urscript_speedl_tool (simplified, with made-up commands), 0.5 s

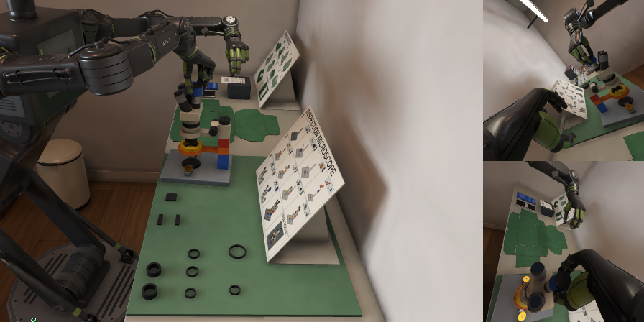R -111 468 1134, 0 100 0, 54 0 84, 33, tips 15 22 124, 24 70 126, 6 70 125, -10 42 56, -22 42 51. L 3 502 1388, 11 86 -49, -18 51 84, 51, tips 15 -14 124, 24 -80 125, 6 -80 125, -10 -41 66, -21 -39 59. Base. Camera 778, 3 54 84, 100 -6 0

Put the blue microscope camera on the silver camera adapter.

right: speedl(in_tool([0.000, 0.001, 0.002, 0.00, 0.00, 0.00]), a=5)
right: rq_move(121)
right: set_thumb([-0.003, -0.057, 0.008])
right: set_index([0.003, 0.045, 0.003])
right: set_middle([0.001, 0.042, 0.004])
right: set_ring([0.000, -0.002, 0.004])
right: set_little([-0.001, -0.002, 0.002])
left: speedl(in_tool([0.000, 0.000, 0.000, 0.00, 0.00, 0.00]), a=5)
left: rq_move(120)
left: set_thumb([0.000, 0.000, 0.000])
left: set_index([0.000, 0.000, 0.000])
left: set_middle([0.000, 0.000, 0.000])
left: set_ring([0.000, 0.000, 0.000])
left: set_little([0.000, 0.000, 0.000])
set_base([0.000, 0.000, 0.000])
